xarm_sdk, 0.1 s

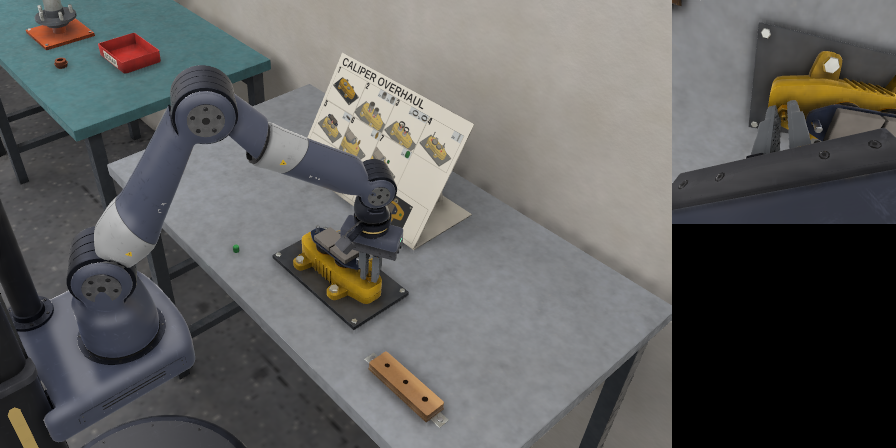R 495 -222 71, 1 1 -100, -49 87 0, 12. Base. Camera -194 -954 1043, 49 59 -64, 77 -63 0
arm.set_servo_cartesian([494.9, -222.0, 71.0, 179.7, 0.6, -150.9])
arm.set_gripper_position(91)
base.move(0.0, 0.0, 0.0)

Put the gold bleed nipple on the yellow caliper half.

arm.set_servo_cartesian([495.0, -222.6, 70.6, 179.4, 0.3, -177.2])
arm.set_gripper_position(0)
